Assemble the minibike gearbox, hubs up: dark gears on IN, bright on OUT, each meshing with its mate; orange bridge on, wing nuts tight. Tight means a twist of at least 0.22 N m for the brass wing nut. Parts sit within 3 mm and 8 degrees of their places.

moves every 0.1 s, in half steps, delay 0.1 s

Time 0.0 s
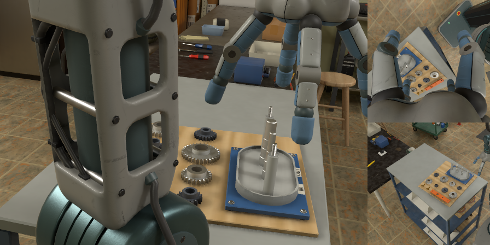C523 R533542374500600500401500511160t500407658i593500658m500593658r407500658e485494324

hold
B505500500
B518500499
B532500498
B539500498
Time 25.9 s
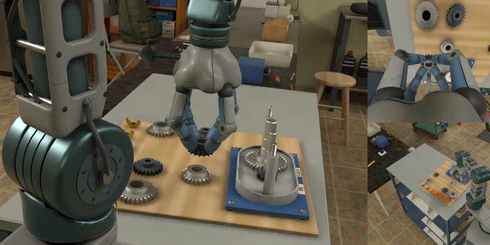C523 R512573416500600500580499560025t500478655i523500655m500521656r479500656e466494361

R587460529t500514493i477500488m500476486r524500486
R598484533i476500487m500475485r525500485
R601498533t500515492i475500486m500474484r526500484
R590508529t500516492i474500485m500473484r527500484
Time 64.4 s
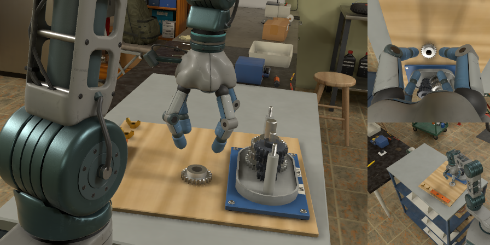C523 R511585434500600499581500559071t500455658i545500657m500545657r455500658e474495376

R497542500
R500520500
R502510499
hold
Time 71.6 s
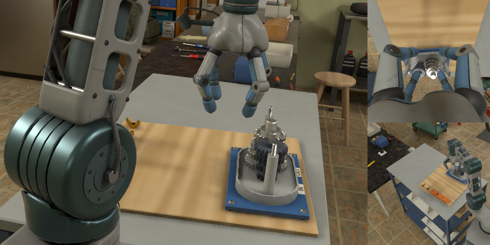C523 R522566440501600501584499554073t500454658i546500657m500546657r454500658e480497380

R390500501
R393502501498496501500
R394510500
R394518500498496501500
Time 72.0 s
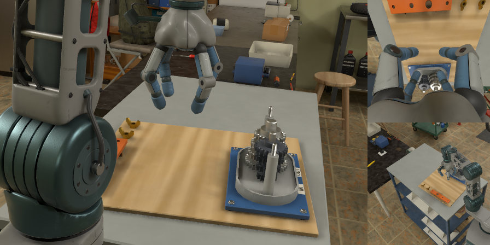C523 R499566440501600500583499555072t500454658i546500657m500546657r454500657e468495375

R397530501
R403542501501496502500
R414560500
R430574501501496502500
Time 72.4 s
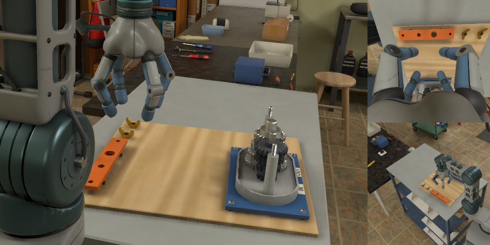C523 R477572440501600500582500557072t500455658i546500657m500546657r454500657e458494372

R454580500
R474576499
R489556499
R496532501
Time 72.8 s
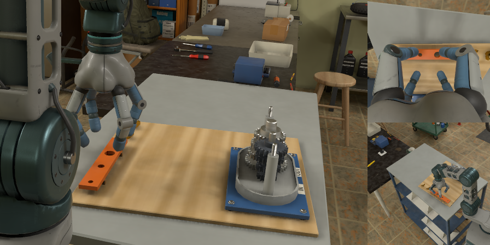C523 R467588440500600500581500559072t500455658i546500657m500546657r454500657e455494375

R500516500
hold
R502502499
hold
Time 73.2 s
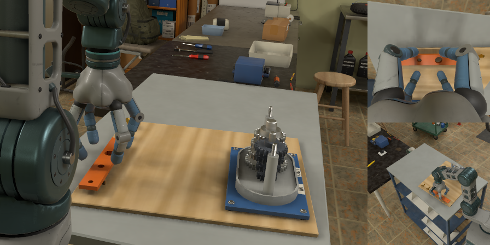C523 R466593440500600500581500559072t500455658i546500657m500546657r454500657e455495377

hold
R500514500t500505500i495500500m500495500r505500500
R500528500
R501534502t500505500i495500500m500495500r505500500
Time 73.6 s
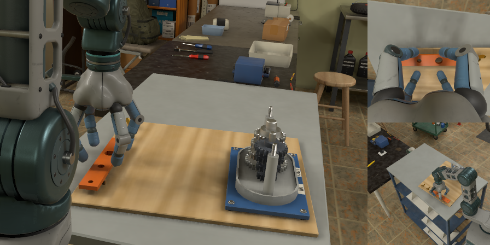C523 R466595440500600500581500559068t500457658i544500657m500544657r456500657e455495378

R501530502t500505500i495500500m500495500r505500500
R502518499t500505500i495500500m500495500r505500500
Rt500505500i495500500m500495500r505500500
Rt500505500i495500500m500495500r505500500
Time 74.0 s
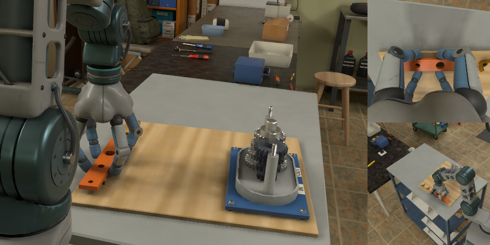C523 R466600440500600500581500559056t500463658i538500657m500538657r462500657e456495381

Rt500505500i495500500m500495500r505500500
Rt500502500i499500500m500499500r502500500
R500500500t500508497i488500496m500488496r513500496
Rt500516493i477500490m500476490r524500490
Rt500520490i470500485m500469485r531500485
Rt500519492i472500487
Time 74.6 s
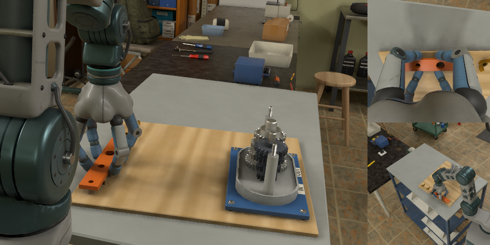C523 R466600440500600500581500559048t500467657i534500657m500534657r465500657e456495381

Rm500471486r529500486
hold
hold
R500484500
R500464500
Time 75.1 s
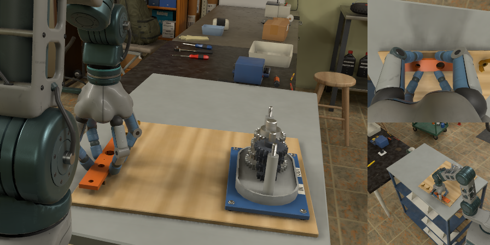C523 R466600440500600500581500559046t500468656i533500656m500533657r466500657e456495381

R504438499
R514420499
R530408497
R548408496
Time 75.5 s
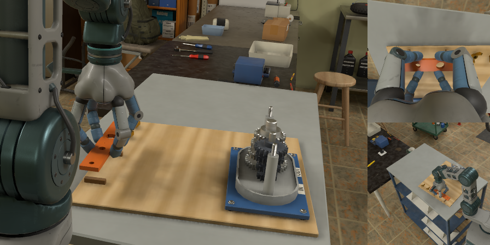C523 R467589440500600501581500559046t500468656i533500656m500533657r466500657e455494375

R566420495
R582436492497498500500
R597454491
R603470489
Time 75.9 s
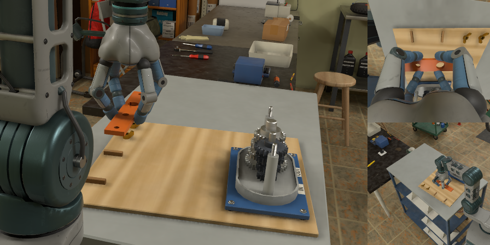C523 R480572439500600500581500559046t500468656i533500656m500533657r466500657e459494371

R606484490
R607492491
R607496491
R608500490
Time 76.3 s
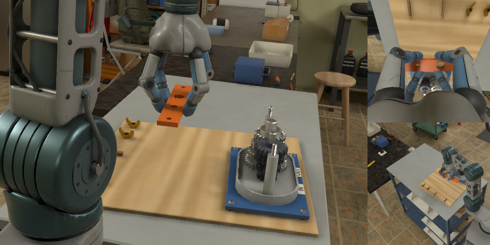C523 R502568437500600500580500560046t500468656i533500656m500533657r466500657e469494374

R607500489
R608502490
R607504491
R601506491
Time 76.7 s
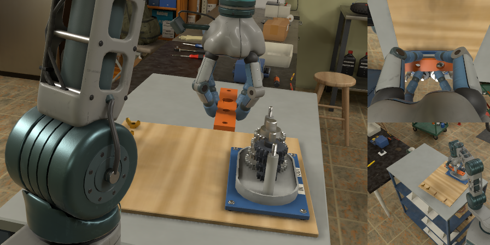C523 R525568435500600499580501560046t500468656i533500656m500533657r466500657e482496378

R580510492
R556514495
R529510498502500499500
R507504500
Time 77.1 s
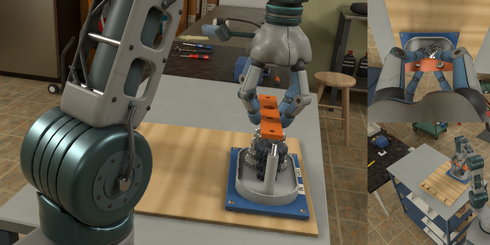C523 R542570433500600499580501560046t500468656i533500656m500533657r466500657e493500381

hold
hold
hold
R500500500
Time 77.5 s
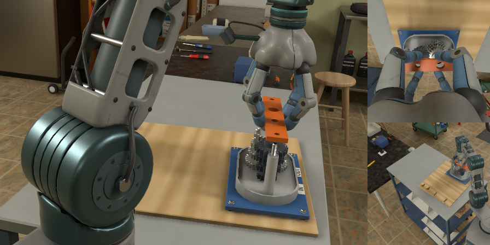C523 R543571433500600500580500560046t500468656i533500656m500533657r466500657e494500381

R499504498500502500500
R499506498
R500508500
R500508500
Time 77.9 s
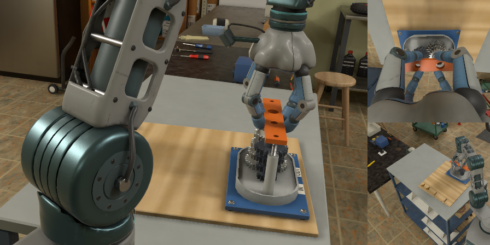C523 R543572433500600500581500559046t500468656i533500656m500533657r466500657e494500381

R500510500
R499510498
R499510498t500517493i474501488m499471486r529501486
R500510500i474501488m499471486r529501486
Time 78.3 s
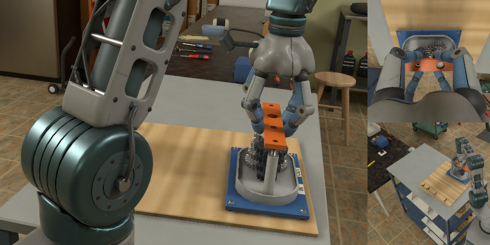C523 R543574433500600500581500559046t500468656i533500656m500533657r466500657e494500381

R500510500i474501488m499471486r529501486
R500510500i474501488m499471486r529501486
R500508500i474501488m499471486r529501486
R500508500i474501488m499471486r529501486
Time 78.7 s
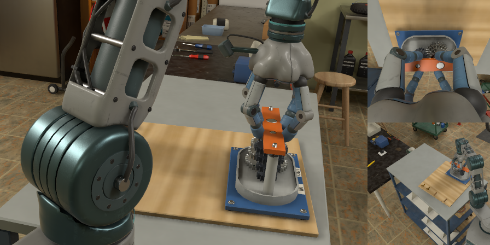C523 R543576433500600500581500559046t500468656i533500656m500533657r466500657e494500381

R500510500i474501488m499471486r529501486
R500508500i474501489m498471486r529501486
Ri474501489m498471486r529501486
Ri474501488m498471486r529501485
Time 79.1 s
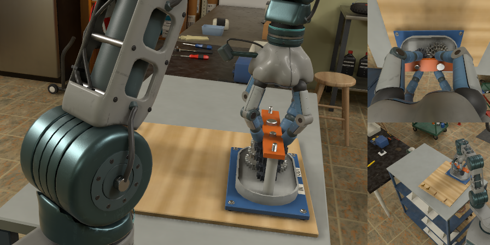C523 R543578433500600500581500559046t500468656i533500656m500533657r466500657e494500382

Ri474501488m498471486r529501485
Ri474501488m498471486r529501486
Rt500513496i480501492m499478491r522501491
Rt500504499i493500498m500492498r508500498
R500498500t500499500i501500500m500501500r499500500
R500494500500502500500t500497500i503500500m500503500r497500500
R498484501500504500500i503500500m500503500r497500500
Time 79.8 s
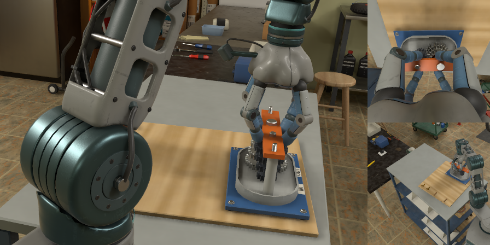C523 R543578433500600500581500559049t500466657i534500657m500534657r465500657e494500382

R497460502500510500500t500498500
R488442507500516500500t500499499r499500499
R458448524500524500500t500498500i501500500m500501500r499500500
R427466546498528501500t500498500i502500500m500502500
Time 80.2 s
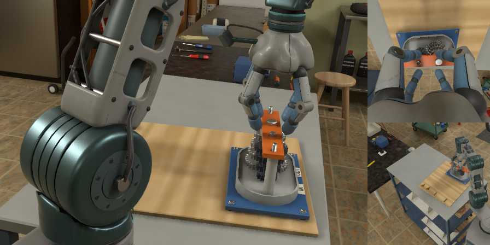C523 R542570434500600501585500553054t500464657i537500657m500537657r462500657e493499381

R407484559498532501500t500498501
R402496560500534500500r499500500
R403500557500536500500m500501500
R402500560500536500500t500499500r499500500
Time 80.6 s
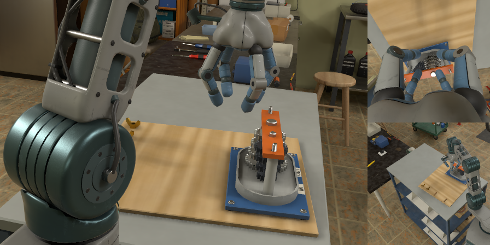C523 R525566445500600500595500532058t500461657i539500657m500539657r461500657e483499385

R402500560500536500500
R402502560500534500500
R404508559500534500500
R405514560500536500500
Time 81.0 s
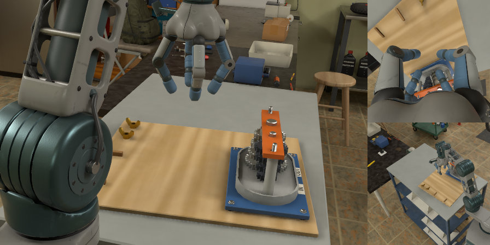C523 R504566457500600500600500507060t500461657i539500657m500539657r461500657e474500392

R405526557500536500500
R409538555502534499500
R419556549503532500500
R432572542503530500500
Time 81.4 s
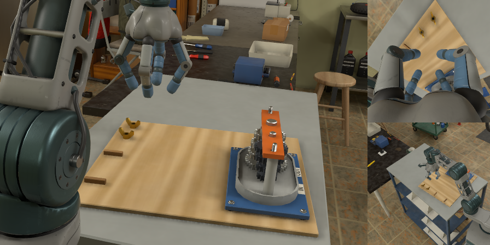C523 R484571469500600499598499481060t500460657i539500657m500539657r461500657e465504400

R453582531501528502500
R471584517500522500500
R488566507500512500500
R497540502503504500500
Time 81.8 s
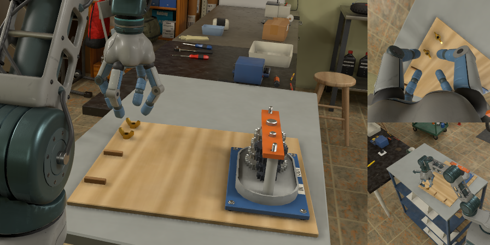C523 R473587476500600499592499462060t500460657i539500657m500539657r461500657e459508407

R500518500
R502508499
hold
hold
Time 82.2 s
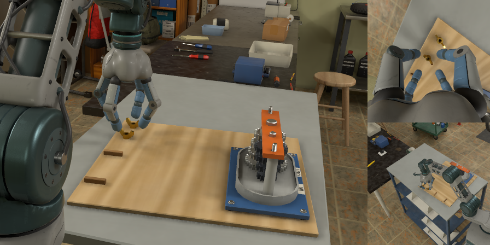C523 R473593476500600500592500460060t500460657i539500657m500539657r461500657e459509408

hold
R500500500
R500502500500502500500t500505500i496500500m500495500r505500500
R499514498500508500500t500511500i490500500m500489500r511500500
R499526498500514500500t500511500i490500500m500489500r511500500
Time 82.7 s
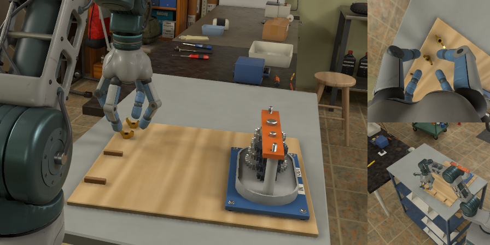C523 R473593476500600500592500460058t500461657i538500657m500539657r461500657e459509408

R499530498500512500500t500511500i490500500m500489500r511500500
R499528498500508500500t500502499i498500499m500497499r503500499
R499516498t500505498i493500498m500492497r507500497
Rt500507497i490500496m500488495r510500496
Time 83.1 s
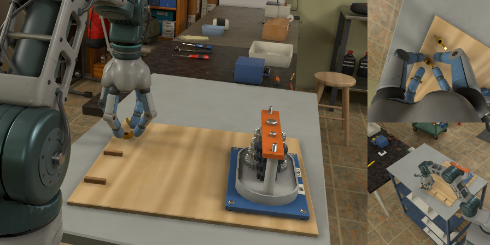C523 R472599476500600500588500453036t500473657i528500657m500528657r473500657e459510409

Rr510500496
hold
Ri497500499r503500499
hold
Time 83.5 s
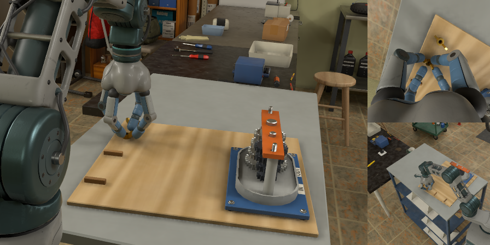C523 R472600476500600500588500452033t500474657i519500653m500526656r482500653e459510409

hold
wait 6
R500484500500496500500
R502464499500490500500
R506434498500480500500
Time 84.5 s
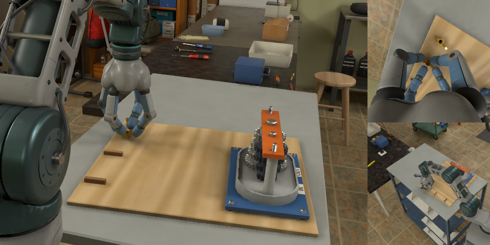C523 R472598476500600500589500454033t500474657i518500653m500526656r483500653e459510409

R515412496500472500500
R531404491500466500500
R547408486498464501500
R565422483498462501500
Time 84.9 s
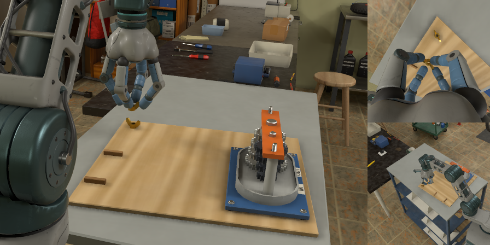C523 R477580474500600501596500474033t500474657i517500653m500526656r483500653e461506405

R577438479498462501500
R587456476500462500500
R593468474499462498500
R595482473499462498500
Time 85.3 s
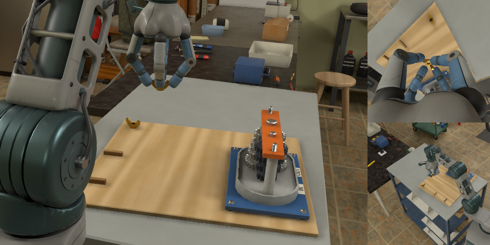C523 R493568470500600501600500501033t500474657i517500653m500526656r483500653e469505401

R595492473498462501500
R598498470500462500500
R601500471500462500500
R602500472500462500500
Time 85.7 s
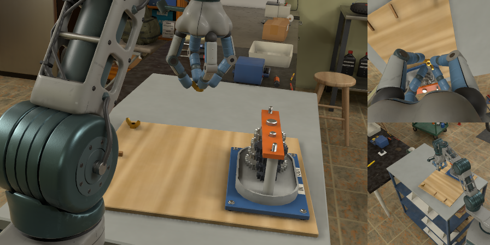C523 R513566464500600500596500529033t500474657i517500653m500526656r483500653e480506399

R604502471500464500500
R607502469500464500500
R604502471500466500500
R586506477500476500500
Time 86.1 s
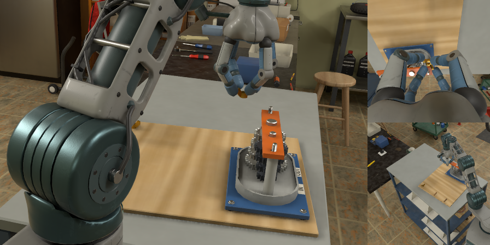C523 R535566458500600500585500553033t500474657i517500653m500526656r483500653e494509398

R561510484500488500500
R531506491
hold
hold
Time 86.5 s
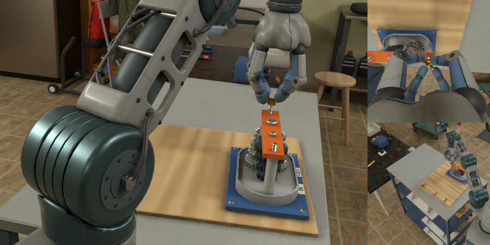C523 R546568455500600500580500560033t500474657i517500653m500526656r483500653e504513397

hold
hold
R500500500
R500502500
R502504499
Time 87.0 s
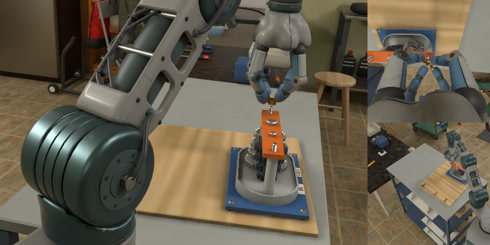C523 R546568455500600500580500560033t500474657i517500653m500526656r483500653e504513398

R502508499
R500510500
R498510501e493508508
R498510501e487512513
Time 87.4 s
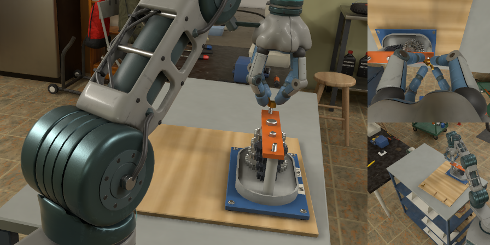C523 R547569455500600500580500560033t500474657i517500653m500526656r483500653e504513397

R498512501e487514513
R500510500e493510508
Re500506503
hold
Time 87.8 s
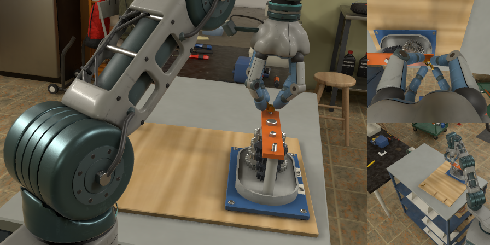C523 R546571455500600500580500560033t500474657i517500653m500526656r483500653e502515399

hold
R502502499500544500500
R502502499500592500500
R500502500500614500500e474518525
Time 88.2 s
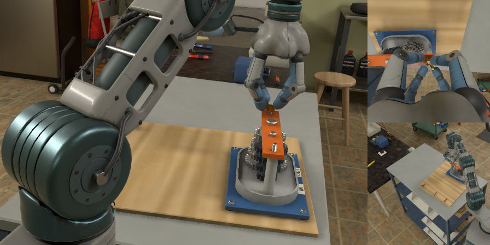C523 R546571455500600500586500551033t500474657i517500653m500526656r483500653e501515400

R501502502500616500500
R501502502500616500500e490520513
R502502499499608498500e499508498
R500498500499570498500
